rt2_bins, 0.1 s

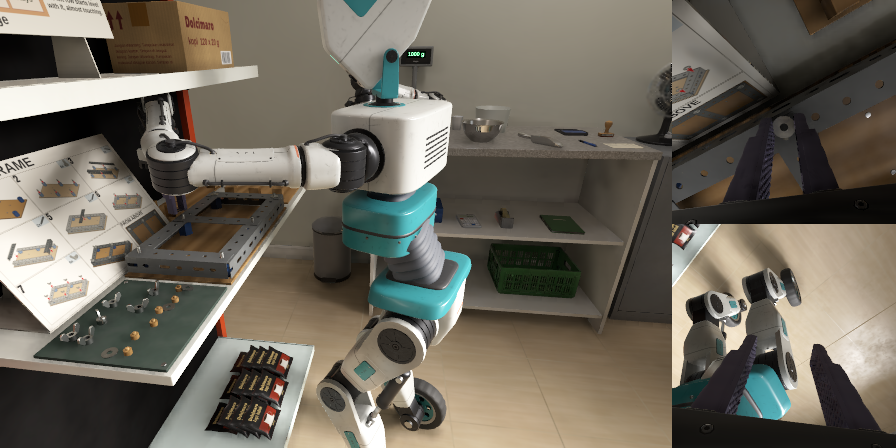R 231 -294 107, -26 14 -96, -49 -87 0, 56. L 520 289 72, 0 0 -100, 3 -100 0, 21. Base. Camera -322 892 435, 47 -79 -40, -86 -51 -1

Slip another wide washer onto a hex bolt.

0 128 128 128 128 128 128 143 126 128 128 128 128 128 254 128 128 128
